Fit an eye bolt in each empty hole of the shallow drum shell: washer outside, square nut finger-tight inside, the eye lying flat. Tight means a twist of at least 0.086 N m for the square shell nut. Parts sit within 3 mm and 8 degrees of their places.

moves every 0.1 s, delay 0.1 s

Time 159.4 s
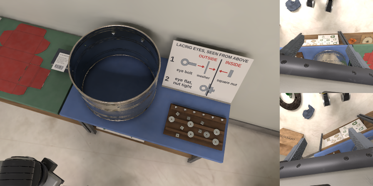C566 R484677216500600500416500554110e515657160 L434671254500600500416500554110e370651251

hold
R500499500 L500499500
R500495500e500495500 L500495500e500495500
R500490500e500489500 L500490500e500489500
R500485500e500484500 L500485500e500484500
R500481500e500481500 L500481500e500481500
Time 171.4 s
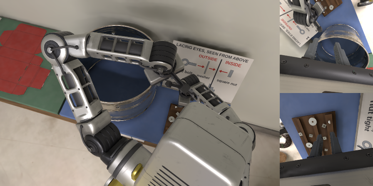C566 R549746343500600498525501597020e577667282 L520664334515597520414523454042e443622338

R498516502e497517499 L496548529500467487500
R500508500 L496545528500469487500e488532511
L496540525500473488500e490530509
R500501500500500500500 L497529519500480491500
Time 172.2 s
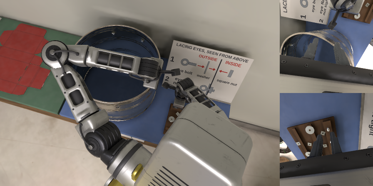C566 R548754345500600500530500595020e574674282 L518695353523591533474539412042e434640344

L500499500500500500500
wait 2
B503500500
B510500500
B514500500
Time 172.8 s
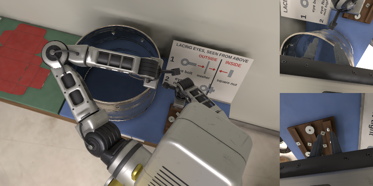C566 R548754345500600500530500595020e575674284 L519694353524591534474539412042e435640345

L501501501 B511500500
hold
hold
hold
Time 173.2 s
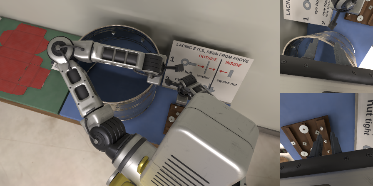C566 R551754349500600500530500595020e577674286 L522695357523591533474539412042e437640347

hold
hold
hold
R499505499
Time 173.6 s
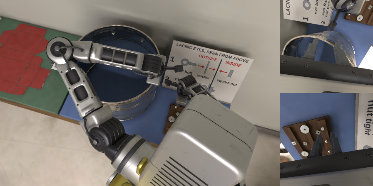C566 R551754348500600500530500595020e576674286 L521695356524591533474539412042e437640347

R498511498
R497518497
R497523496500499500500
R497522496e496519497
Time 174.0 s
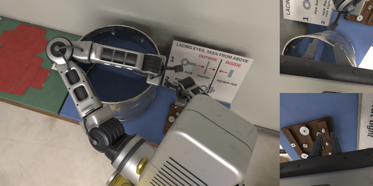C566 R550759348500600500530500595020e575677285 L521695356524591533474539412042e437640347

R498517497
R499511498
R499506499
R499503499
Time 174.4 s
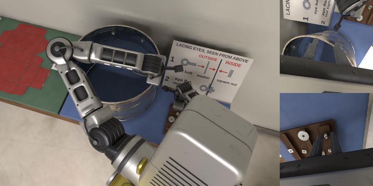C566 R549766346500600500529500596020e573683285 L521695356524591533474539412042e437641347

hold
hold
hold
R501500500500500500480
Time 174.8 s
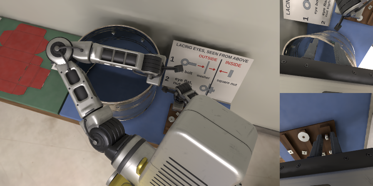C566 R548767346500600500529500596020e573683284 L521694356524591533474539412042e437641347

hold
hold
hold
R500498500
R500495500
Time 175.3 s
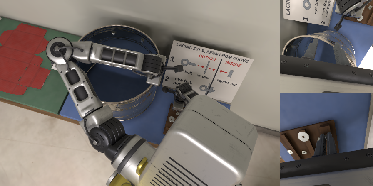C566 R549767346500600500529500596006e573683284 L521695356524591533474539412042e437641347

R499490501502501501500
R499483502504502504500
R498476502508503509500 L502504498499498500500
R497469503513504514500 L505510495497494499500
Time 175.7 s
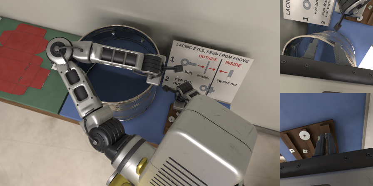C566 R548763346497600503530498595006e578680284 L521695356524591533474539412042e437641347

R499466501517506519500 L509520490494487498500
R503468498518507522500 L514532485491480497500e528501514
R509474492518506523500 L518541481489475496500
R515479486518506523500 L521547478488471496500
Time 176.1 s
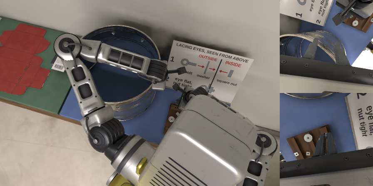C566 R548749347474592528541484590006e600673275 L525703352520593530493532405042e445640351

R519483481518506524500 L522549476488469496500
R521485478518505525500 L522549476488468497500
R522486478517504525500 L520547477489469498500
R522486479516503523500 L519545478490470498500e543522506
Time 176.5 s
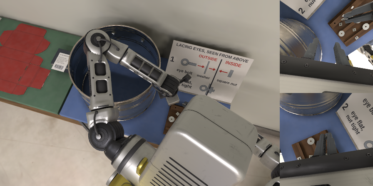C566 R557739338446562557557478579006e623685244 L535727341511598518543512411042e471647359

R522487480515503522500 L517544480491470499500e537524504
R523487479515502523500 L513542484491470500500e531529501
R524487478515502524500 L510539488491470501500e523527500
R525485477516501525500 L505536493492472502500e514526500
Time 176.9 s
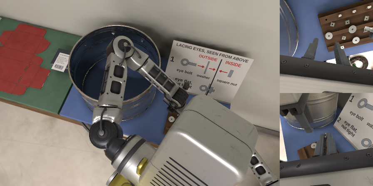C566 R566733330435532569567481572006e620703223 L541744333506599510575502434042e483656359

R526484475517500526500 L501531496494474502500
R526484474517500527500 L500523498496481501500
R527483474517499526500 L500514499497488501500
R526484475516498525500 L500506500
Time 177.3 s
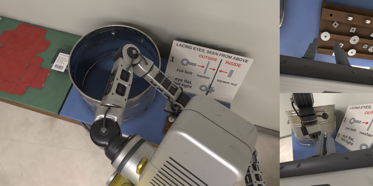C566 R578726319432489572573490568006e608718209 L543758331501600501594500466042e488666359

R523487478515498522500
R517491484511499516500 L500500500500500500500
R510494490507499511500e495504502
R504498495
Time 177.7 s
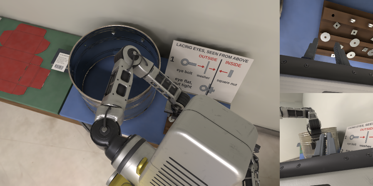C566 R588720309439455565573498568006e601724207 L543760331500600500596500471042e488668359

R502500498502500502500
hold
R499500500
L500501500
